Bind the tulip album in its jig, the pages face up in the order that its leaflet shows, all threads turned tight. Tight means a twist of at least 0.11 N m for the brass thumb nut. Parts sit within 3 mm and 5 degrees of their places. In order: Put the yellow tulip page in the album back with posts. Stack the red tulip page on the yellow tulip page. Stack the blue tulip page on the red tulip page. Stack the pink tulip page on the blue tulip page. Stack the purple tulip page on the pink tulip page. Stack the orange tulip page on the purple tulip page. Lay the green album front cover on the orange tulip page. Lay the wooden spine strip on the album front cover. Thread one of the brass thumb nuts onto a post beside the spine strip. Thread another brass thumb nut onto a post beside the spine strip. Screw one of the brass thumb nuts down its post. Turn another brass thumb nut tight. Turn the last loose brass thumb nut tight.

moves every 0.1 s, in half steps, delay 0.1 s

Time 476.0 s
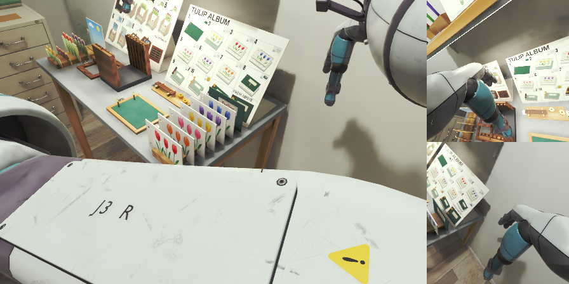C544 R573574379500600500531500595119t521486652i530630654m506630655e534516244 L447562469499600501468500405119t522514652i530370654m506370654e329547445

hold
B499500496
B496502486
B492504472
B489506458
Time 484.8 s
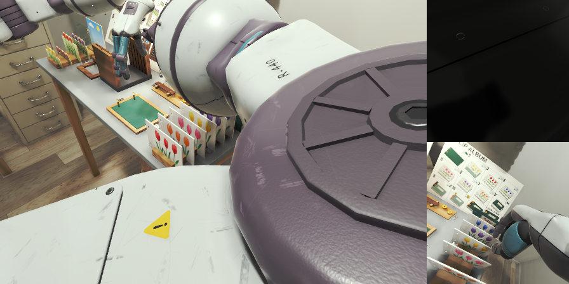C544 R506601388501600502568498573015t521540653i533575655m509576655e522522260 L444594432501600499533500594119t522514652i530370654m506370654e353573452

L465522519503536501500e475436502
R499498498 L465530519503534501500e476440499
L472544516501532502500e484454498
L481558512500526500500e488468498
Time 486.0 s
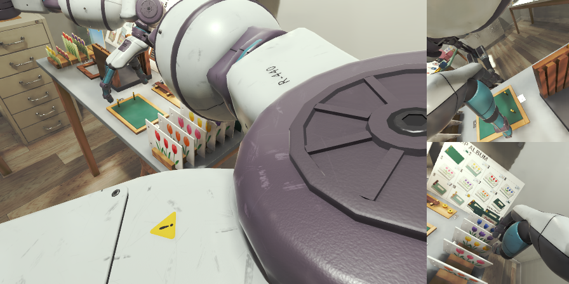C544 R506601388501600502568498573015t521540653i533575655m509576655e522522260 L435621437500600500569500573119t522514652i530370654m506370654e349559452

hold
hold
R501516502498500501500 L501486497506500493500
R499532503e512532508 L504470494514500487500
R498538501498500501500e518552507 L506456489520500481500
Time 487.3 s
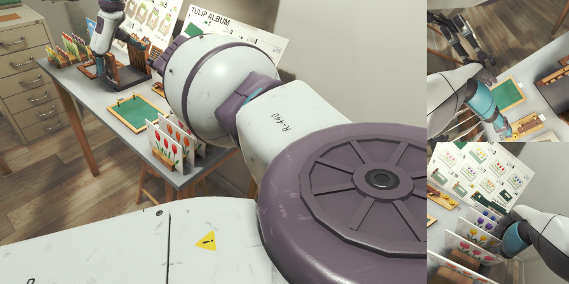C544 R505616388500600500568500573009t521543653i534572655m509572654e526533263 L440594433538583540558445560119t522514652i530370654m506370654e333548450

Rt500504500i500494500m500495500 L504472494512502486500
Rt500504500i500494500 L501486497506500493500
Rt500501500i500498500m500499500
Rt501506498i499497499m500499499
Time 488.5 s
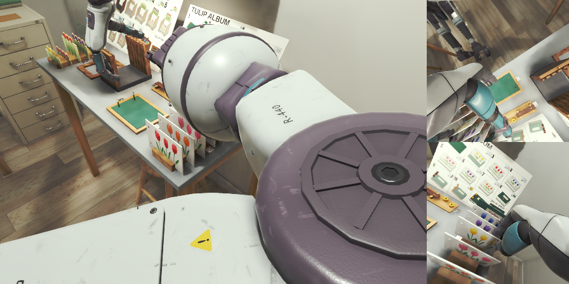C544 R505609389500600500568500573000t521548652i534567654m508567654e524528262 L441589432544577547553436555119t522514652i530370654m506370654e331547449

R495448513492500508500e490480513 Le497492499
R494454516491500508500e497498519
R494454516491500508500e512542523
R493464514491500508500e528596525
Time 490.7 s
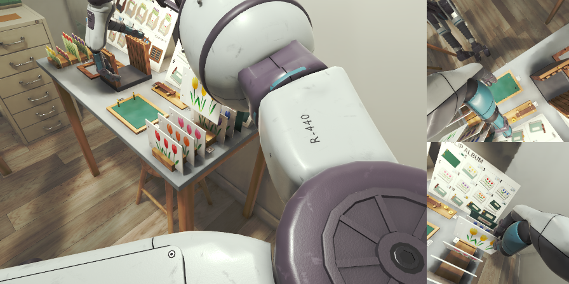C544 R511584384492599492569511572000t521548652i534567654m508567654e528539256 L441589431544577547553436555119t522514652i530370654m506370654e331546449

R529488409503510497500e501502406
R527494401501512497500e500512402
R528498397501514497500e495516402
R526498398501514497500e490514400
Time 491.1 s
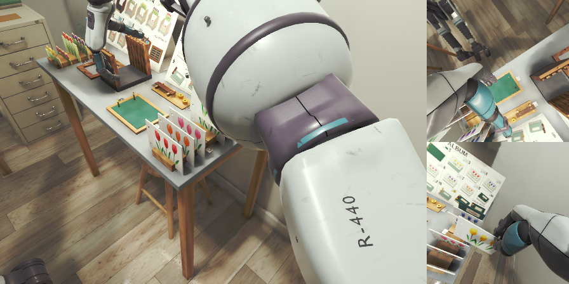C544 R517582364494600494575508566000t521548652i534567654m508567654e528541235 L441589431544577547553436555119t522514652i530370654m506370654e331546449

R527496399501512497500e483510400
R527496399501512497500e480516402
R526496398501514497500e475518402
R526498398501514497500e472524403
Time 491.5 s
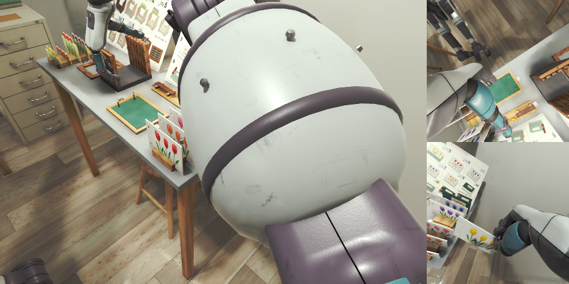C544 R523582342496600497581505558000t521548652i534567654m508567654e524545212 L441589432544577546553436555119t522514652i530370654m506370654e331546449

R527496399501512497500t501513496m500494497
R527498399501512497500
R526496402501512497500
R522498410501512497500
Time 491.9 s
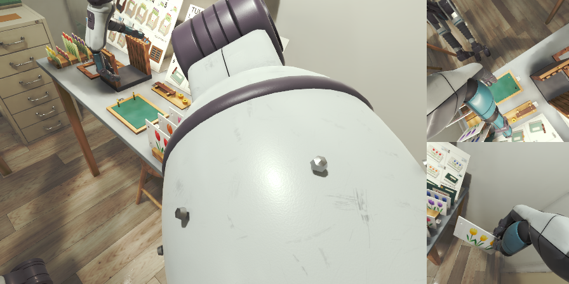C544 R529581319498600500586502550000t521548653i534567654m509567654e515550191 L441589432544577546553436555119t522514652i530370654m506370654e331546449

R518498431499510498500
R513498453499506498500
R506500478
hold
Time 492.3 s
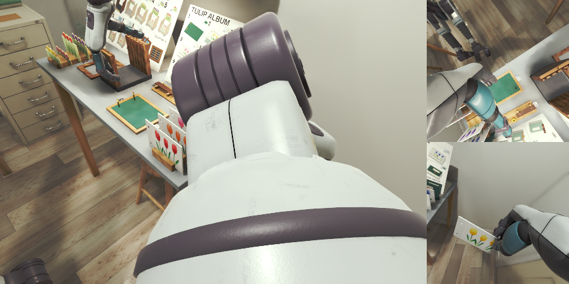C544 R532580306500600501589500545000t521548653i534567654m509567654e509554181 L441589431544577547553436555119t522514652i530370654m506370654e331546449

hold
hold
hold
hold
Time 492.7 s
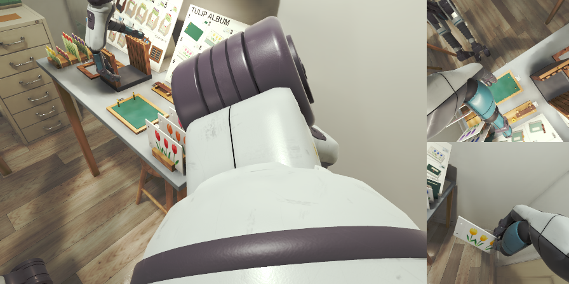C544 R532581306500600500589500545000t521548653i534567654m509567654e509554181 L441589432544577547553436555119t522514652i530370654m506370654e331546449

hold
R502498499
R501498497500502500500
R501498497
R501500497
R502500495
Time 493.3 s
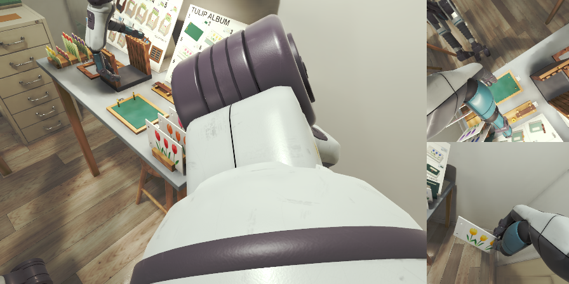C544 R533580305500600500590500544000t521548653i534567654m509567654e509554181 L441589432544577547553436555119t522514652i530370654m506370654e331546449

R502498495
R502498495500502500500
R504498494
R503498492e493496490
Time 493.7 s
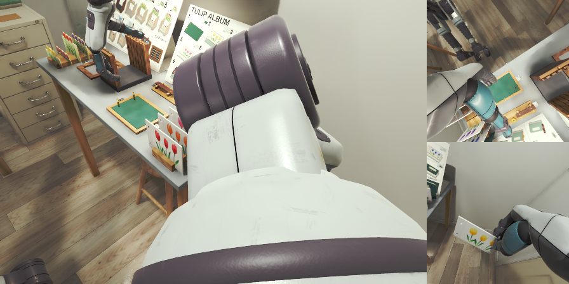C544 R533580304500600500590500544000t521548653i534567654m509567654e509554180 L441589432544577547553436555119t522514652i530370654m506370654e331546449

R503498492500502500500e493494490
R502498490e492492492
R504496489500502500500e492494492
R504496489500502500500e493496494
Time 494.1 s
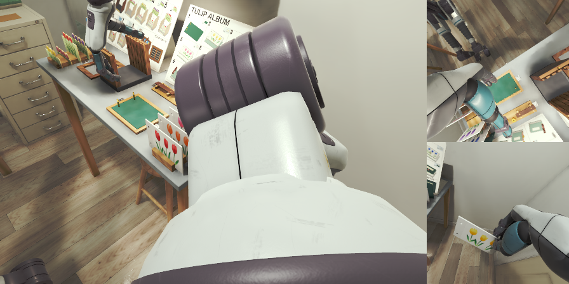C544 R534580302500600500590500543000t521548653i534567654m509567654e507552178 L441589432544577547553436555119t522514652i530370654m506370654e331546449

R504498489500502500500e493496494
R506498489500502500500e492496491
R506496489500502500500e492494491
R505496487500504500500e491494489
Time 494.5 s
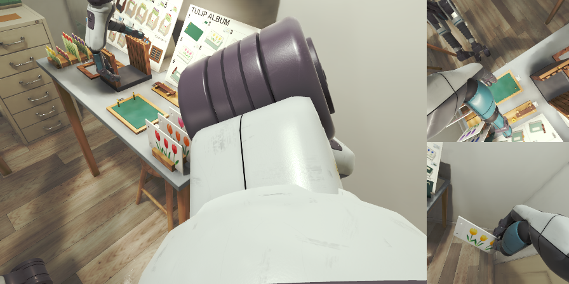C544 R535579300500600500591500541000t521548653i534567654m509567654e505551176 L441589432544577547553436555119t522514652i530370654m506370654e331546449

R504496485e491498489
R504498485500502500500e491502489
R506498484500504500500e492500491
R506498484e489494489
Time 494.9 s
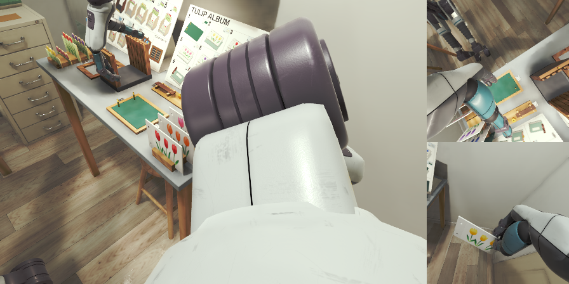C544 R536578297500600500592500539000t521548653i534567654m509567654e503551174 L441589432544577547553436555119t522514652i530370654m506370654e331546449

R504496485500502500500e488494488
R504496485500504500500e491498489
R506498484e492502491
R507500482500504500500e489500489
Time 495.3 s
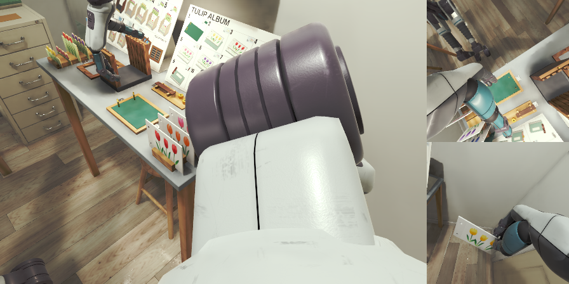C544 R537578294500600500593500537000t521548653i534567654m509567654e501551171 L441589432544577547553436555119t522514652i530370654m506370654e331546449

R506500482500504500500e490504487
R506498482500504500500e490502487
R506500482e489498489
R506498482499504498500e491504489
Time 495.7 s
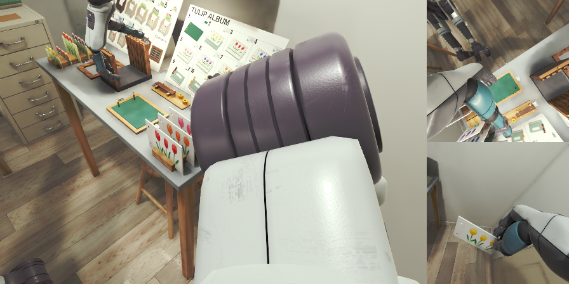C544 R539578290500600500594500534000t521548653i534567654m509567654e499551168 L441589432544577547553436555119t522514652i530370654m506370654e331546449

R504498483e492506491
R504502483500504500500e489500489
R506500482e489502489
R506500482500502500500e492508491
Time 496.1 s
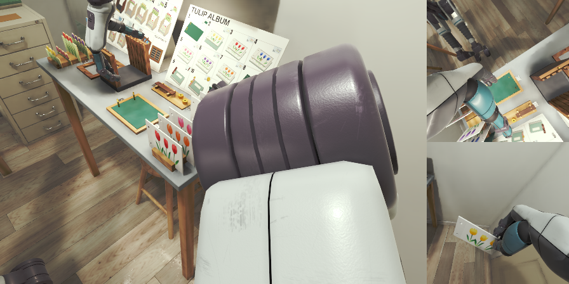C544 R540578286500600500595500532000t521548653i534567654m509567654e496552166 L441589432544577547553436555119t522514652i530370654m506370654e331546449

R504502483498504501500e494508492
R503504486e492502492
R503504486500502500500e492508492
R503502486500502500500e492506492
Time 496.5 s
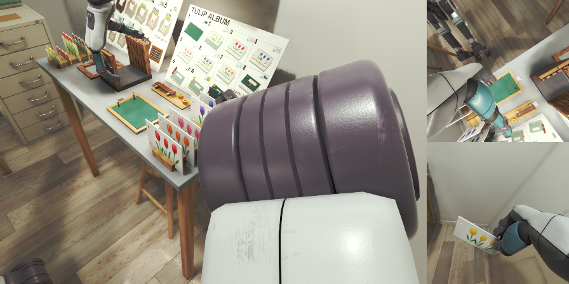C544 R540578282500600500595500530000t521548653i534567654m509567654e495554164 L441589432544577547553436555119t522514652i530370654m506370654e331546449

R503504486500504500500e492504492
R503504488e492506491
R503504488500502500500e496512495
R502504490e497508497
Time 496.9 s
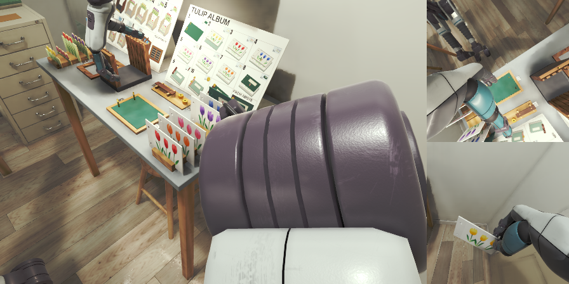C544 R541579280500600500596500528000t521548653i534567654m509567654e493556162 L441589432544577547553436555119t522514652i530370654m506370654e331546449

R501506491500502500500e497508497
R501506491e497510497
R501506493e497508497
R500508496e496506495
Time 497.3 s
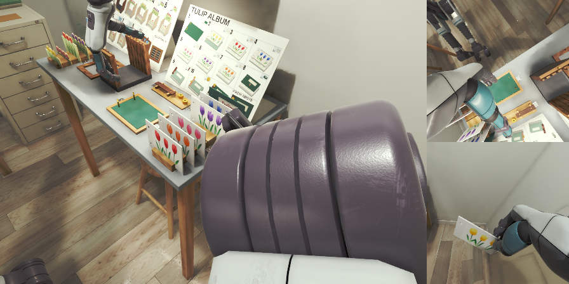C544 R541580278500600500596500527000t521548653i534567654m509567654e493558161 L441589432544577547553436555119t522514652i530370654m506370654e331546449

R500508496e495500498
R501506497e494494496
R499506498e494492496
R498508501e500504500
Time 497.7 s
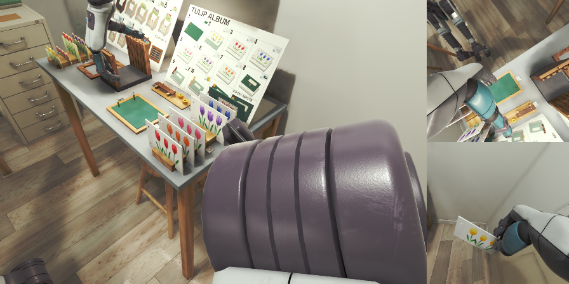C544 R541582277500600500596500527000t521548653i534567655m509567654e491558160 L441589432544577547553436555119t522514652i530370654m506370654e331546449

R498508501
R502504499
R503502497
Re515546511
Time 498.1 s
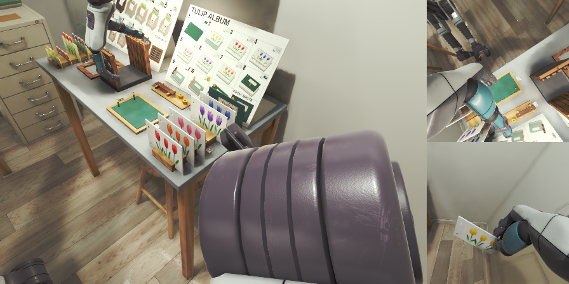C544 R541583277500600500596500527000t521548653i534567655m509567654e493564161 L441589432544577547553436555119t522514652i530370654m506370654e331546449

R499502503e520546515
R496502506e514528513
R495506509498498501500e509504505
R497504508e501490497
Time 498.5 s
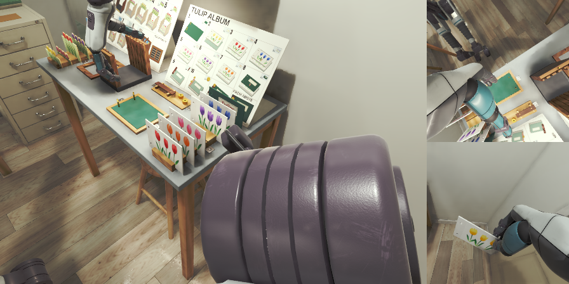C544 R541584278500600500596500527000t521548653i534567654m509567654e496570164 L441589432544577547553436555119t522514652i530370654m506370654e331546449

R498504505500498500500e501490497
R497504508e502498499
R498504510500496500500e505502502
R498504510e505500502
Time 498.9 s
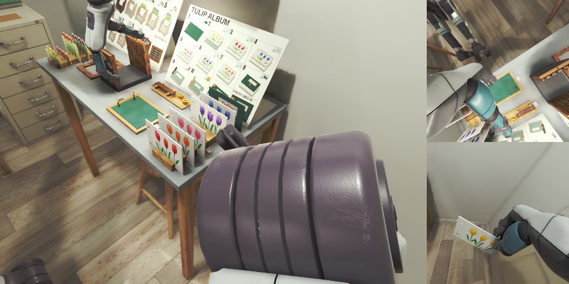C544 R540585279500600500596500529000t521548653i534567655m509567654e496569164 L441589432544577547553436555119t522514652i530370654m506370654e331546449

R498504510502498499500e503500503
R496502511502498499500e503500503
R496502511500496500500e506502504
R498502512e509500505
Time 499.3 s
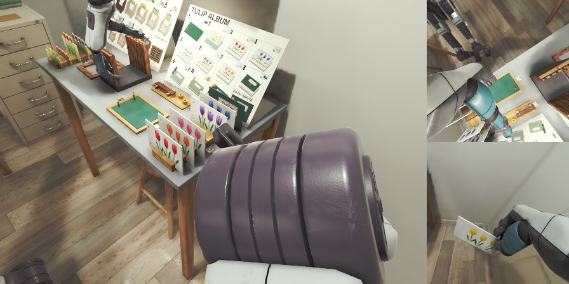C544 R540585282500600500595500531000t521548653i534567654m509567654e497569165 L441589432544577547553436555119t522514652i530370654m506370654e331546449

R498502512500498500500e509496505
R497500512500496500500
R496500511t502513496i499493498m499493497
R496502511500498500500e507498506
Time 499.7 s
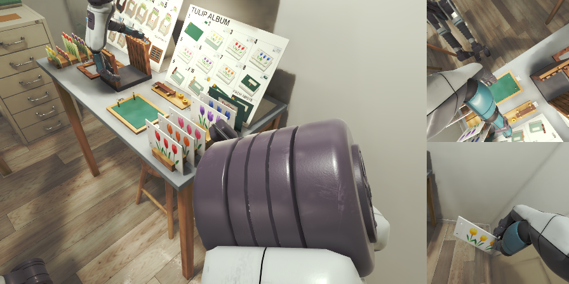C544 R539586284500600500594500534000t521548653i534567655m509567654e499570167 L441589432544577547553436555119t522514652i530370654m506370654e331546449

R496500511500498500500e505494502
R498498510502496499500e503492501
R498500510e503494503
R498500510501498502500e505498507
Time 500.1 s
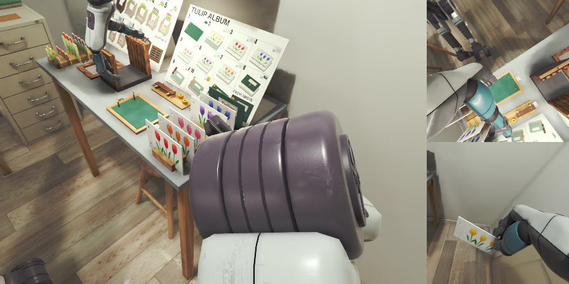C544 R538586286500600500594500535000t522548653i534567655m509567654e500568168 L441589432544577547553436555119t522514652i530370654m506370654e331546449

R496498511501496502500e508498508
R496500511e506498508
R498498510500498500500e507496506
R498498510500498500500e506492504
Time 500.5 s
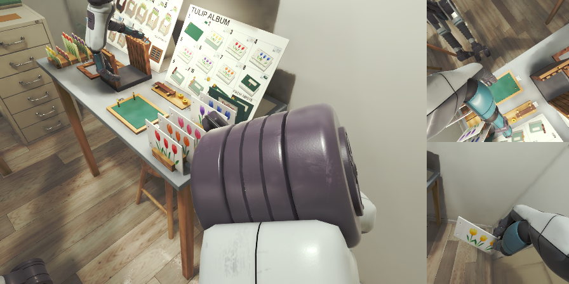C544 R538586289500600500593500537000t522548653i534567655m509567654e501568170 L441589432544577547553436555119t522514652i530370654m506370654e331546449

R497498508e503494503
R497498508500498500500e505494502
R499498507500496500500
R499498507
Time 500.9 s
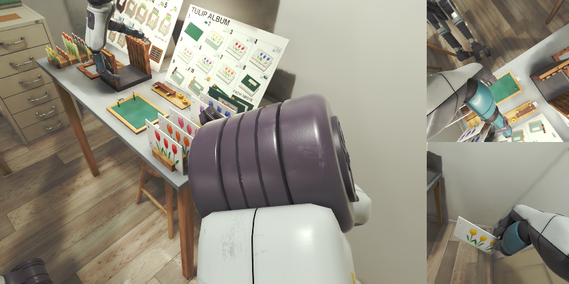C544 R537585291500600500592500539000t522548653i534567655m509567654e502567170 L441589432544577547553436555119t522514652i530370654m506370654e331546449

R498498505
R498498505500498500500
R498498505e500492500 Le502500499
Re500490500
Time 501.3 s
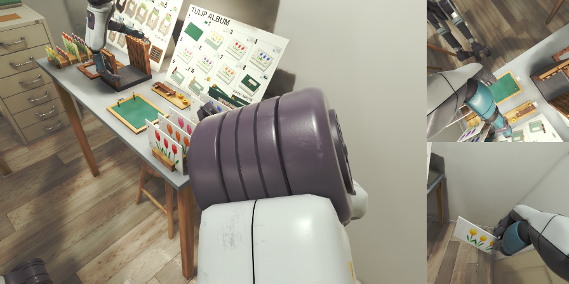C544 R537585292500600500592500540000t522548653i534567655m509567654e503566171 L441589432544577547553436555119t522514652i530370654m506370654e331546449

R499498503
R500498504500498500500
R500498504
hold
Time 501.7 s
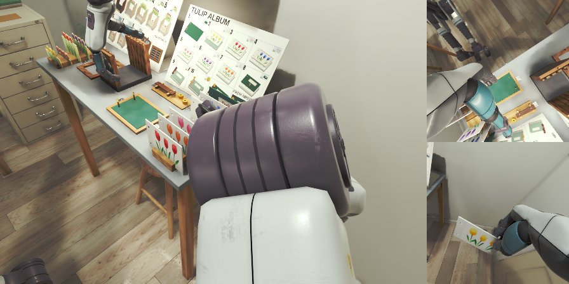C544 R537584293500600500591500541000t522548653i534567655m509567654e503566172 L441589432544577547553436555119t522514652i530370654m506370654e331546449

R499500503
R499498503e499492498 Le502500499
R499498503
hold
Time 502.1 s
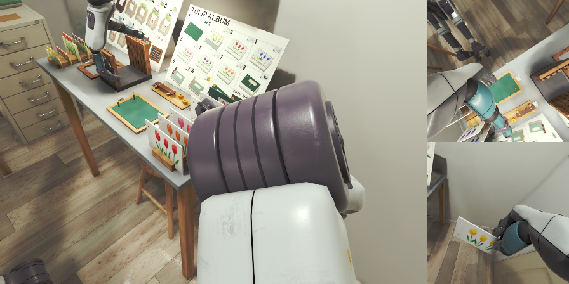C544 R536584293500600500591500541000t522548653i534567655m509567654e503565172 L441589432544577547553436555119t522514652i530370654m506370654e331546449

hold
hold
hold
R490500522500496500500
R481498547499494503500
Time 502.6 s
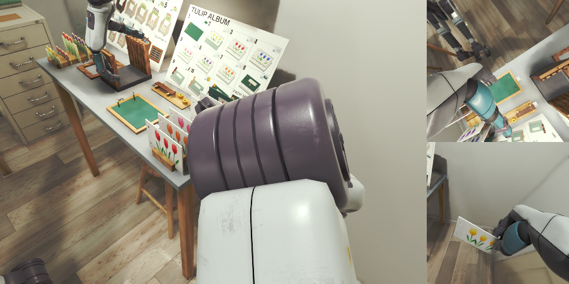C544 R536584295500600500591500542000t522548653i534567655m509567654e504565173 L441589431544577547553436555119t522514652i530370654m506370654e331546449

R474498572496492506500
R468500588494490507500e561494587
R463500596496488506500e560492599
R462496599496488506500i498492497e557492602
